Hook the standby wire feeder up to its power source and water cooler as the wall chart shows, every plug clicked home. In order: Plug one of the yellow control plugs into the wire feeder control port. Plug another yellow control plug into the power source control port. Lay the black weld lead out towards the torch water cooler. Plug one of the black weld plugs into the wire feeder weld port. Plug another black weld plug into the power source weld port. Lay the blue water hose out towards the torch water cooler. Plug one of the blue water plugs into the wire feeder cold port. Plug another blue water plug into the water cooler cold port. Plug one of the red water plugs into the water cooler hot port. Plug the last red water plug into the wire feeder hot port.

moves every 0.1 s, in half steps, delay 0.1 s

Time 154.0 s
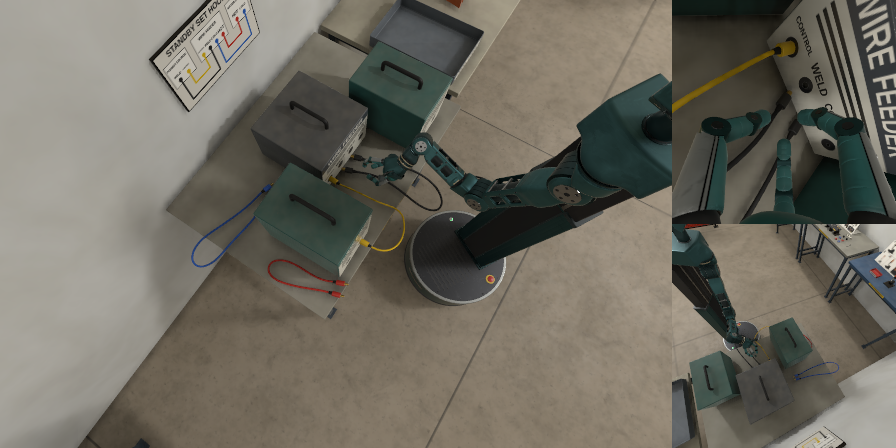C573 R520802395427565523499465594038t500473652i524514652m476514652e612767356

R443538507511480511500
R464542504508486508500
R482540501505490504500
R496526500
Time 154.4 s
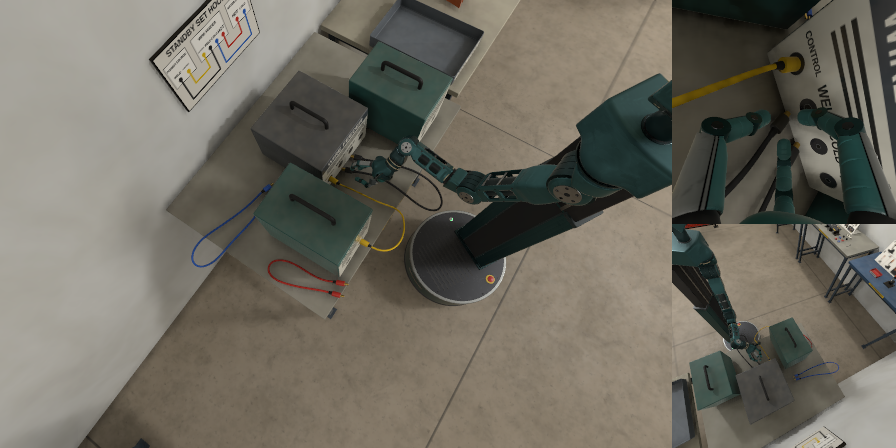C573 R512810396421559518491460591038t500473652i524514652m476514652e606764360

hold
hold
hold
R484506524
R468512545500502500500
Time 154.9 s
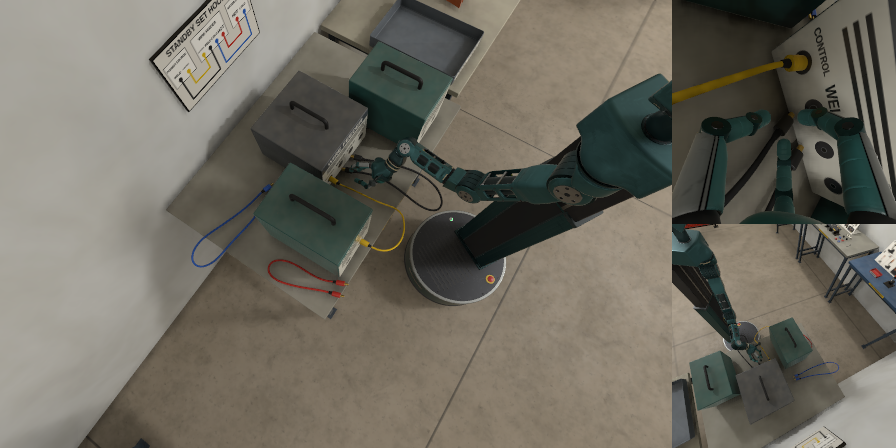C573 R511812396421559518490459591038t500473652i524514652m476514652e605762361

R467524549
R478540532
R491542516
R498536504t500502500i498499500m502499500
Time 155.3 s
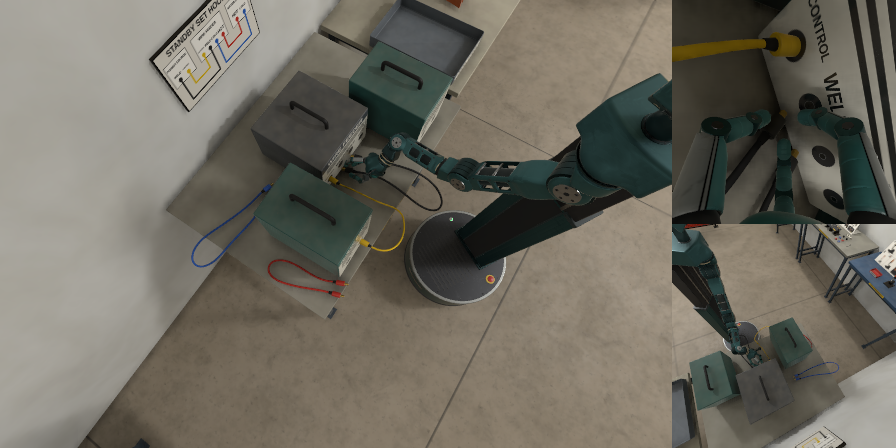C573 R505818405421559519491459591038t500473652i524514652m476514652e596754370

R503524499t500508500i493496500m507496500
R501510498t500512500i490494500m510494500
R501508498t500503500i498499500m502499500
R500508500t500504497i494496496m507496496
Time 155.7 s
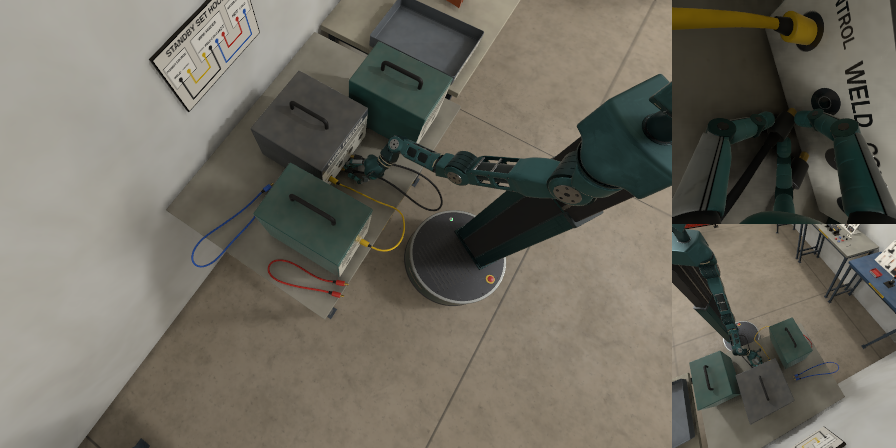C573 R506821405421558519491459591025t500480653i517510653m481511653e594752371

Rt500510494i488493492m515492491
Rt500514492i483490489m519489488
Ri487492492
hold
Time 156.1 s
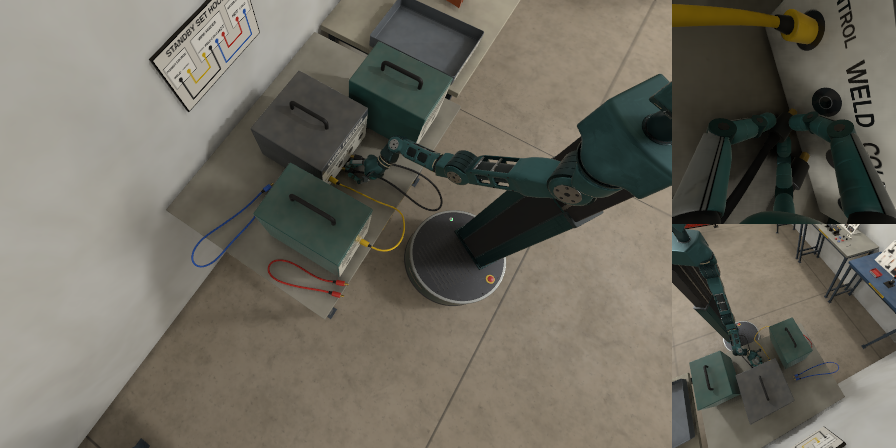C573 R505822405421558519492459591021t500480651i514508649m482510651e594751372

Rm518490490
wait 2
R508492497498502499500
R515478495498504499500
R520462493502516501500i490494494m517489490
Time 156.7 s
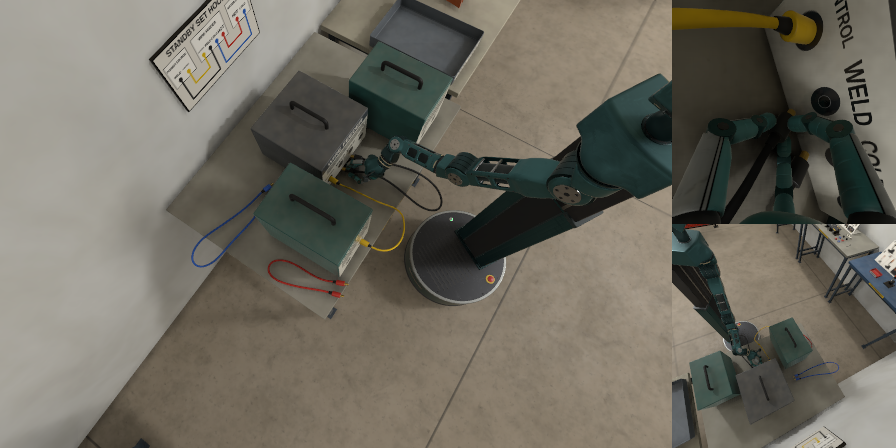C573 R507820405421558519493460591019t500480651i512507648m482510651e597755369

R520452489503530503500t500509496i498498499m511492494
R515454474504536506500i497498498m512491493
R502460468503536508500t500511495i494496497m514490492
R486478472501532507500t500513494i492495496m516488491
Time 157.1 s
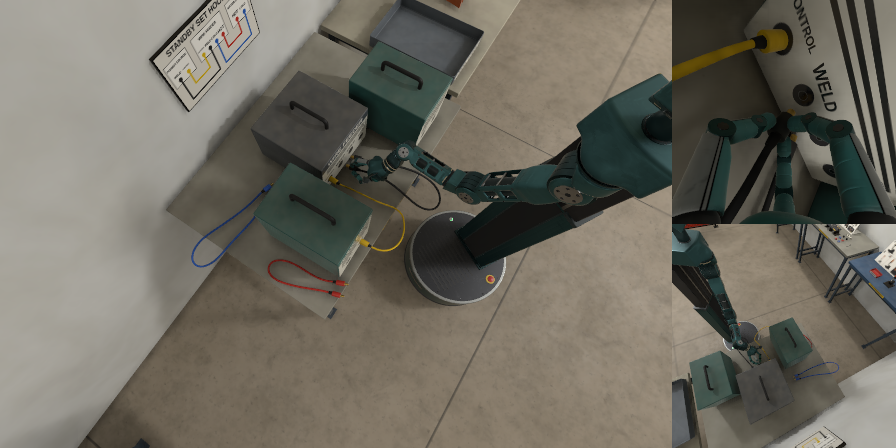C573 R509810400427555541518458589020t500480651i512507648m482510651e608766356

R473492482501524507500t500514493i491495495m517488489
R478498491500514504500m517487489
Rm517487489
R500498500m517487489
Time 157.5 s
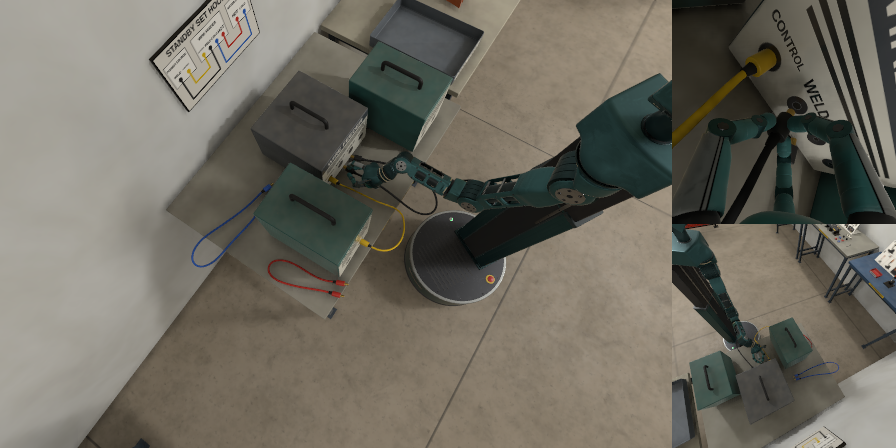C573 R506810399430553547527458587019t500480651i512507648m482510651e607766353

Rm517487489
Rm517487489
Ri492495496m516486490
R497502503i492495496m516486490
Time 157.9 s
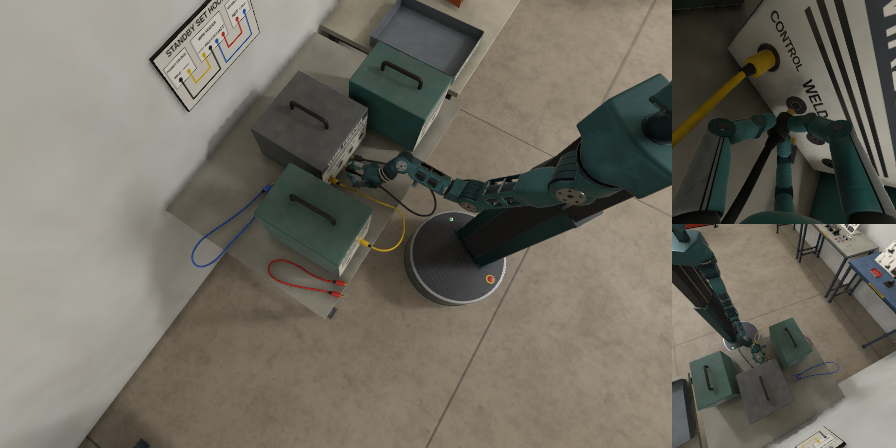C573 R506810399429553547526458587019t500480651i512507648m482510651e607766353

R490502509m516486489
R486500512500502500500m516486489
R490500509i493495496m516486489
R491498505t499514493i493495496m516485489
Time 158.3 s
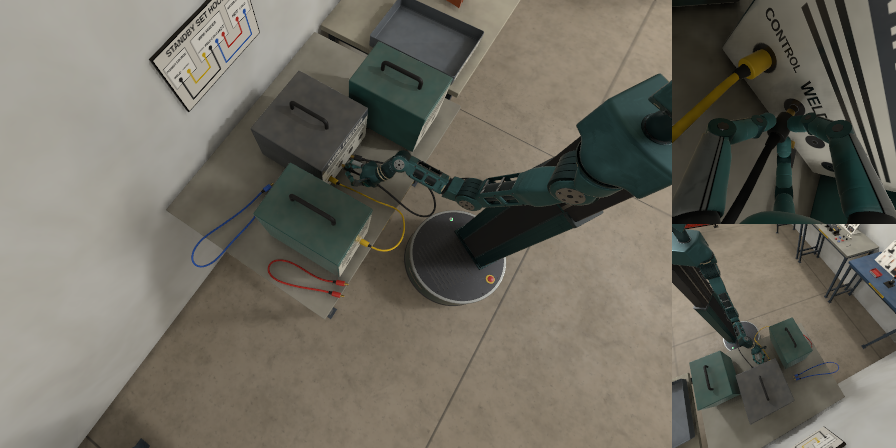C573 R504810401430553548527458587019t500480651i512507649m482510651e605765354

R494498504t499514493i493495496m516485489
R494500504t499514493i493495496m516485489
R494502504t499514493i493495496m516485489
R491500505502502501500t499514493i493495496m516485489
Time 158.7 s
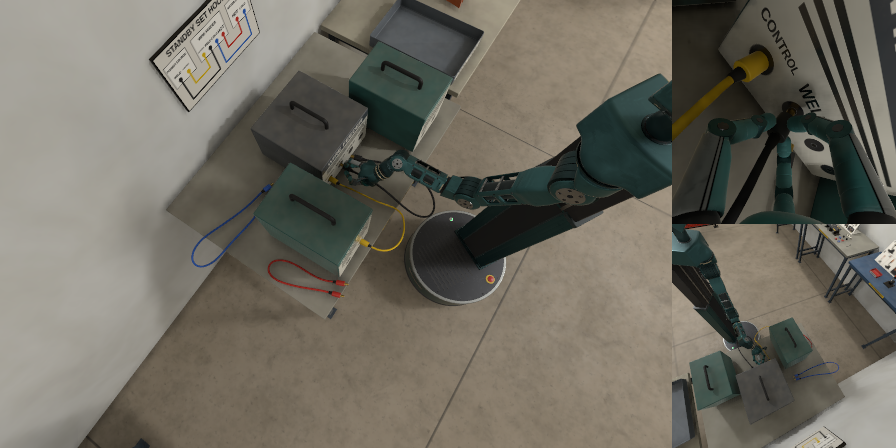C573 R503810401430553547527458587019t500480651i512507648m482510651e604764355

R486498507t499514493i494495497m516484489
Rt499514493i494495497m516484489
Rt499515493i494496497m516484489
R487500510t499515493i495496497m516484489
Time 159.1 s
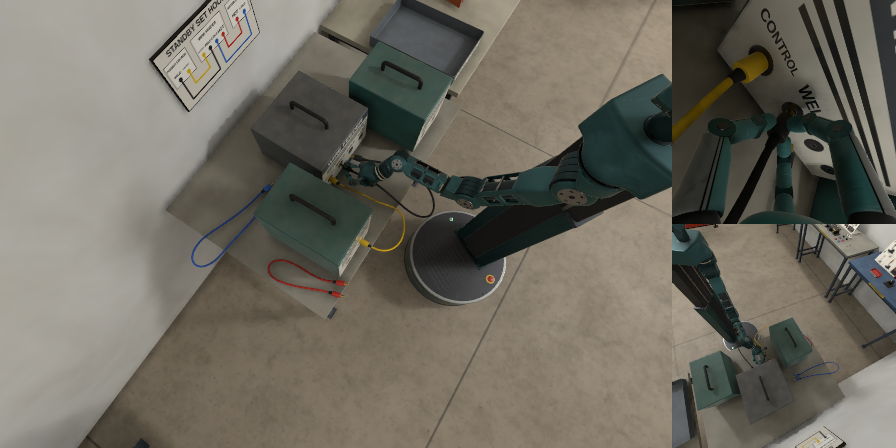C573 R503810401430553548528458586019t500480651i511507648m482510651e603764355

Ri495496497m516484489
Rt499515493i495496498m516484489
R489498506t499515493i495496498m516484489
R497498503t499515492i495496498m516484489
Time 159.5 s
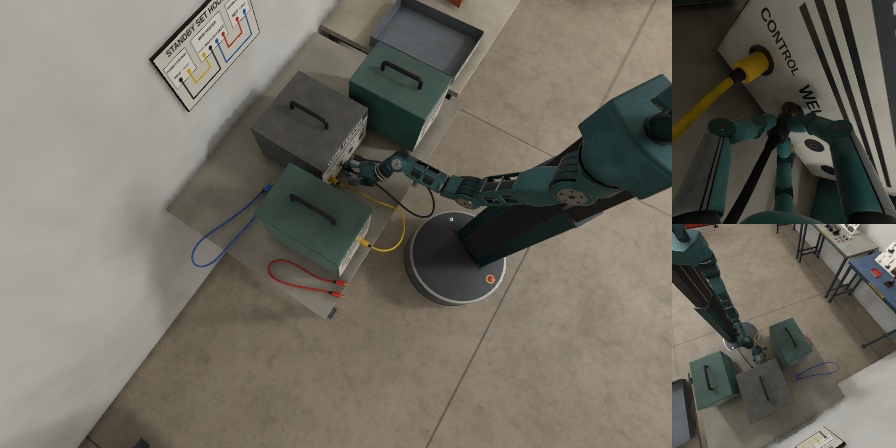C573 R503810401430553548528458586019t500481651i512507648m482510651e603764355

R503498499t499515492i495496498m516484489
R509500495i495496498m516483489
R512498492t499515493i495496498m516483489
R512500492t499515492i495496497m516483488
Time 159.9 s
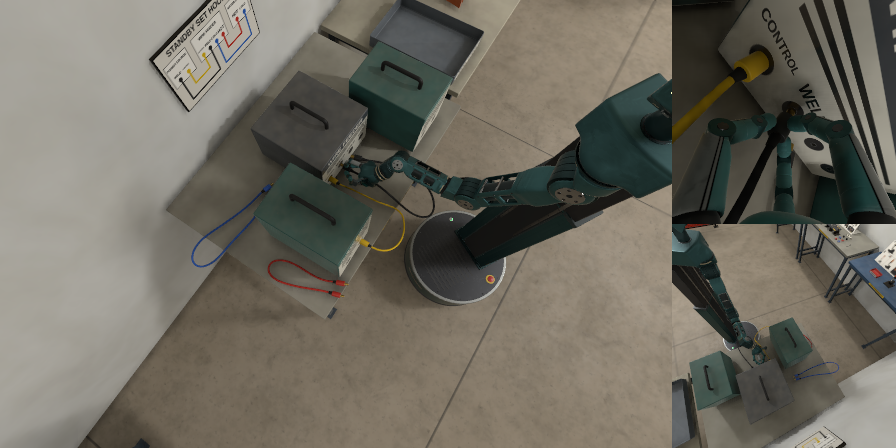C573 R504810401430553549528458586019t500480651i512507649m482510651e605765353

Rt499515492i496496497m516483488
Rt499515492i496496497m516483488
Rt499515492i496496498m516483488
Rt499516492i496496498m516483488
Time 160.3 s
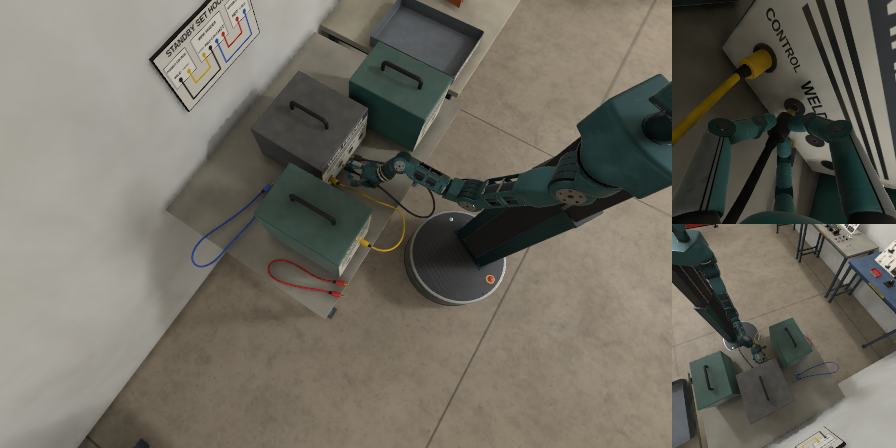C573 R504810400430552549528458586019t500481651i512507649m482510651e606766353

Rt499516492i496496498m516482488
Rt499516492i496496498m516482488
R497496501t499515492i496496498m516482488
R494496504501500503500t499515492i497497498m516482488
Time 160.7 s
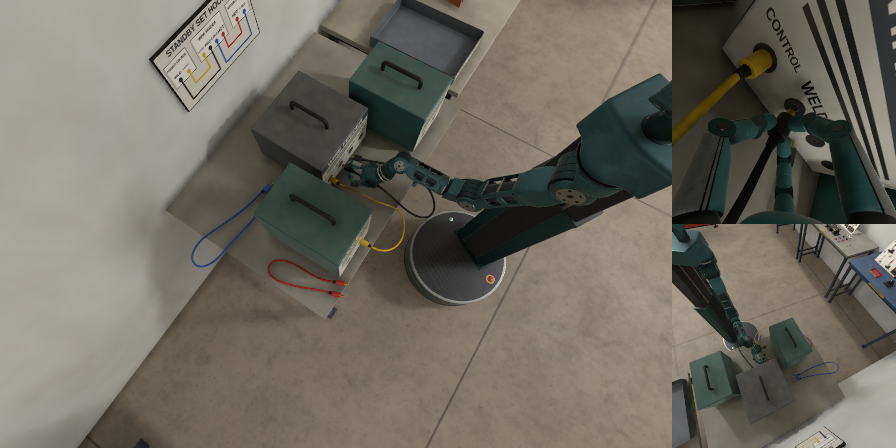C573 R504810400430552549528458586019t500481651i512507649m482510651e606766353

R491496505t499516492i497497498m516482488
R491498505t499516492i497497499m516482488
R491496505t499516492i497497499m516482488
R491498505t499515492i497497499m516482488
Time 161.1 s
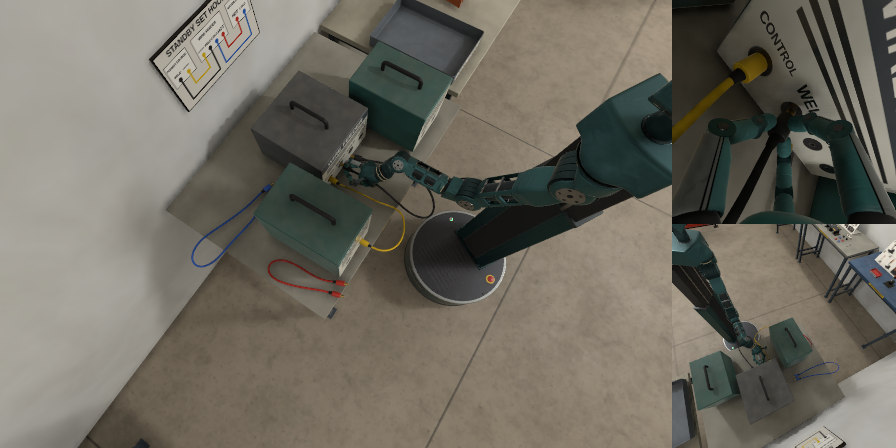C573 R503809401429551549528457586019t500481651i512507649m482510651e604765354

R493500506502500501500t499515492i497497499m515482488
R491500507t499515492i498497499m516482488
R493500506501502503500t499515492i498497499m516481488
Rt499515492i498497499m515482488
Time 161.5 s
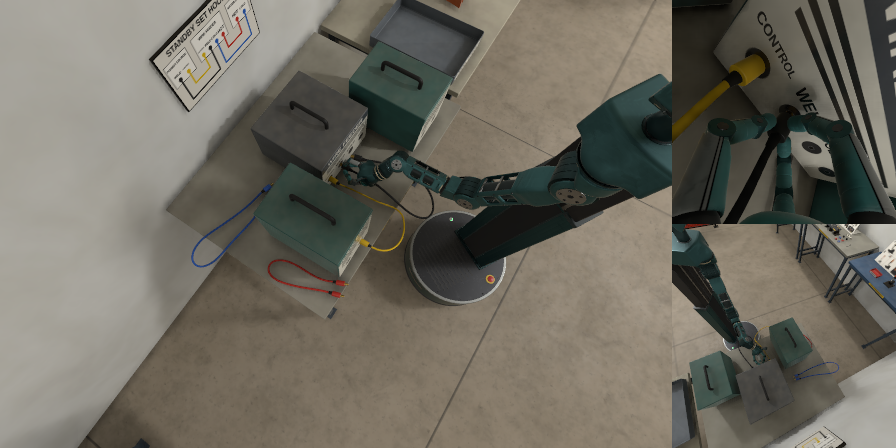C573 R502809402429550549529457586019t500481650i512507649m482510651e603764355

Rt499515492i498497499m515482488
R497498503500500500500t499515492i498497499m515481488
Rt499515492i498497499m515482488
Rt499515492i498497499m515482488
R493498506t499513494i499498500m513483490
R487498510t499512494i500498500m513486491
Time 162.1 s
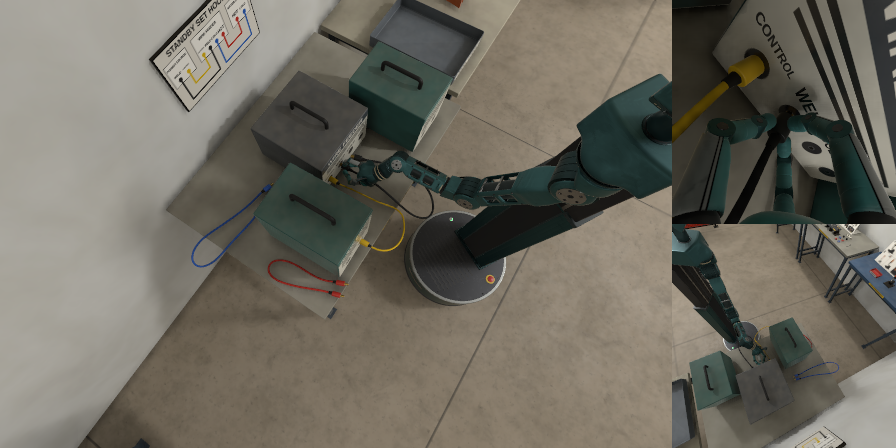C573 R502810402429550549529457586019t500480650i512507649m482510650e603764355

R490500509t499506498i500499500m506493497
R499500502t500500499m501500500
R505498498t500499500i501500500m499500500
R506500496t500499500i502501500m499501500
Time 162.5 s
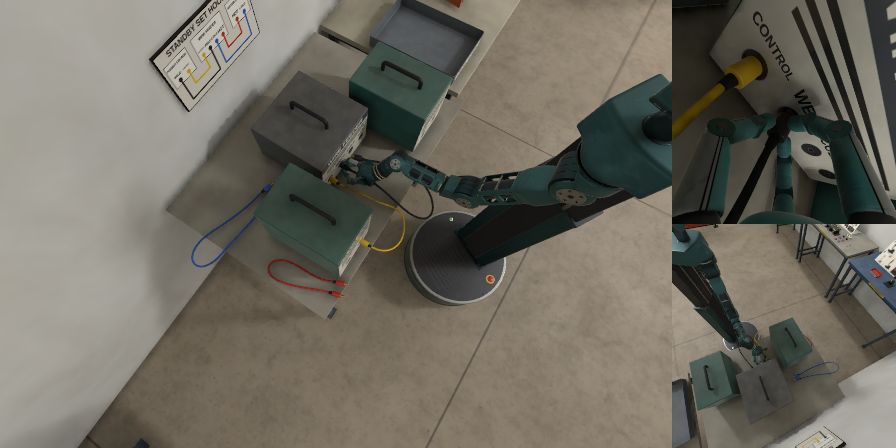C573 R501809403429550549529457585022t500479651i512507649m481511651e603764355

R512500492t500499500
R515502489500498500500i502501500m500500499
R518508488
R518512488t500498501i504502503m498501501
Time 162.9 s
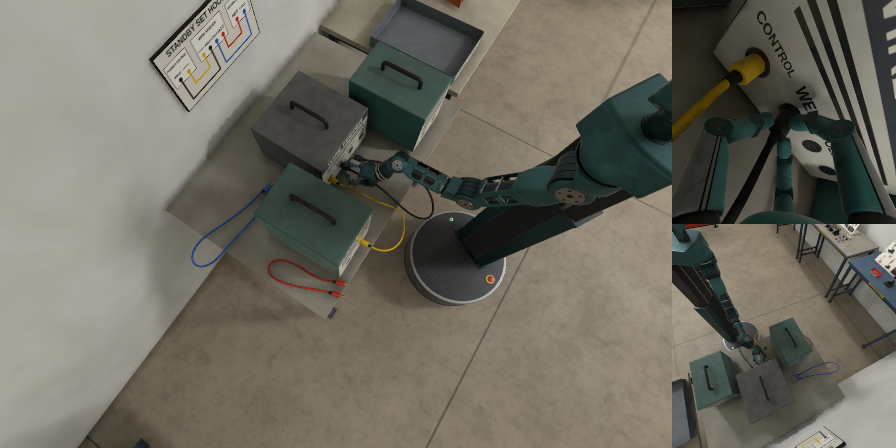C573 R503810401429550549529457586025t500477651i514508649m480512651e606765353

R515516491t500501502i502501504m501500502
R509520495i505503503
R505518498t500503501m503498501
Rt500505500m504498500
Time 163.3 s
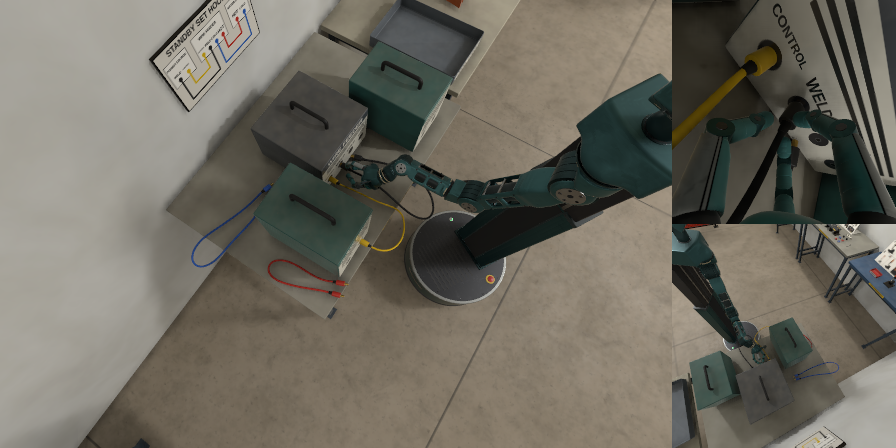C573 R506812399428549549529457586030t500478653i521512653m480512653e608767352

R499510502t500506500i498499499m505497500
Rt500506500m505497500
Rt500505500i498499499m505497500
Rt500505500m505497500
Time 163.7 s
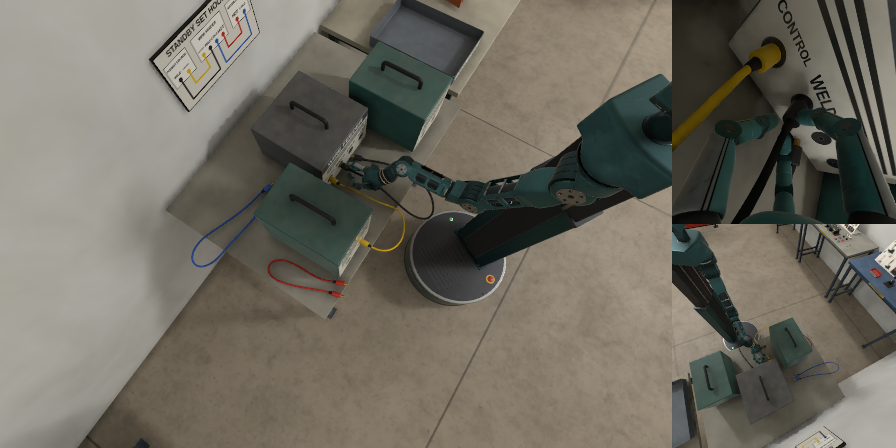C573 R506813399428549549529457585022t500485653i523514653m486508653e608767352

Rt500505500i499499500m505497500
Rt500506500m505497500
Rt500506500i499499500m505497500
Rt500502500m505497500
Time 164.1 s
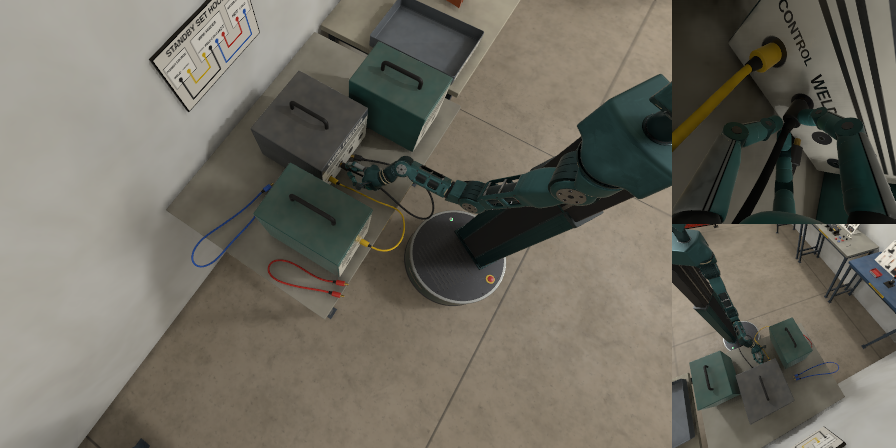C573 R506813399428549549529457586016t500491653i524514653m490506653e608767352

Rt500504497i493496497m506497496
Rt500509494i486492494m512493492
Rt500516492i479488491m519489487
R497500501496500494500t500516492i479488491m519489487
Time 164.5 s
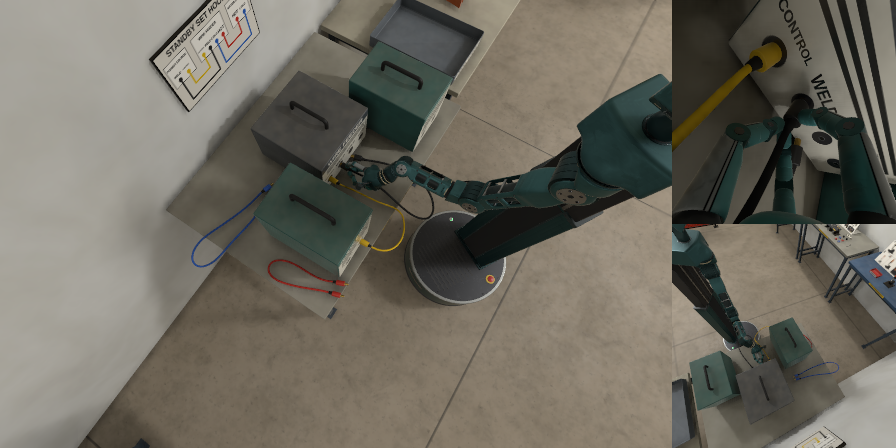C573 R506813399428549549529457586013t500493652i524514652m492505653e608767352

R498494499490500487500t500515492
R491494505491502485500
R479498513i479488491
R471502518
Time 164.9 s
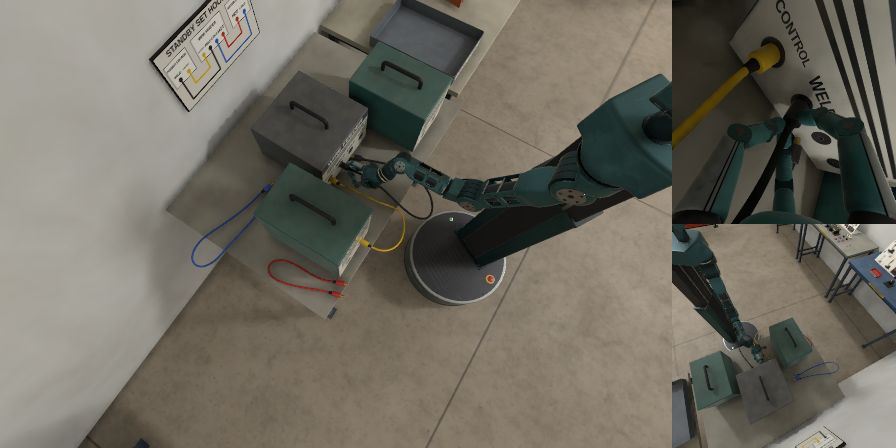C573 R506812399432556547527459587012t500493652i524514652m492505653e605765354

R464504524
R463504526
R468502524
R474502520
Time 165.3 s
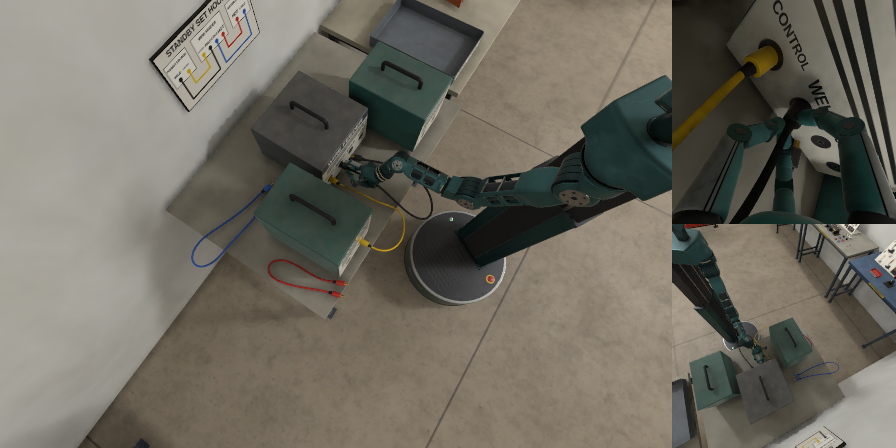C573 R504812400432556547527459587013t500493652i524514651m492505653e603764355

R484502513
R493502506
R502500501
R504500500
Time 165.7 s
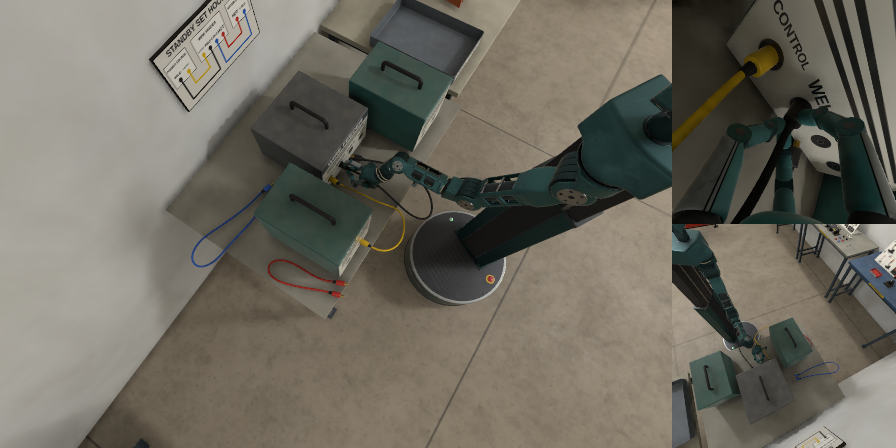C573 R504812400432555548527458587013t500493652i524514652m492505653e605765354

hold
hold
hold
R503502499t500511494i481489492m515491490
